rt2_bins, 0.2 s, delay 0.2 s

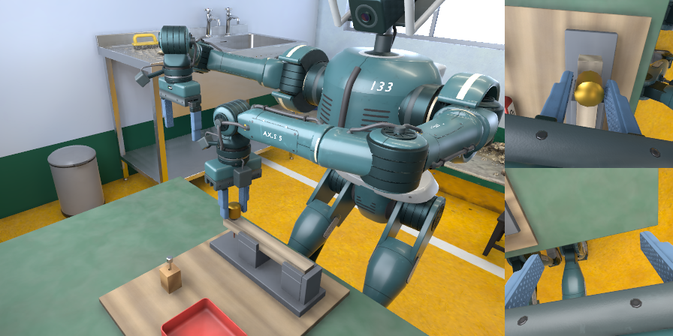R 388 -305 233, 0 1 -100, -1 -100 -1, 110. L 418 -76 121, 0 0 -100, -99 16 0, 36. Base. Camera 851 422 563, -62 -64 -46, -72 69 2

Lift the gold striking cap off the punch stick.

0 128 128 128 128 128 128 0 128 128 128 128 128 42 171 128 128 128
